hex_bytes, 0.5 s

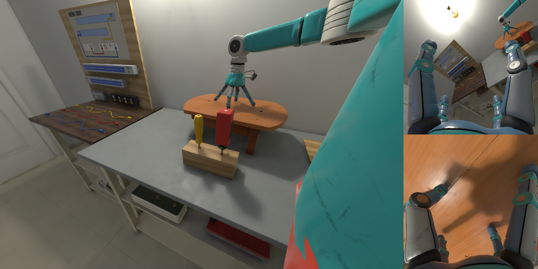R 141 196 599, -1 100 0, -47 0 -88, 96, tips 0 -55 123, 91 0 113, 0 55 123, -84 0 118. L -511 -212 -104, 36 7 93, 93 -5 -36, 126, tips 0 73 123, 73 0 123, 0 -73 123, -73 0 123. Base. Head -49 31. Camera 366, 0 52 85, 100 0 0

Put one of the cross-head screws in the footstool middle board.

8008008008008008001FA8007B18018488007BC80084380379E8007BA800800800800800800000800800800800800800800800800800800800800800800800800
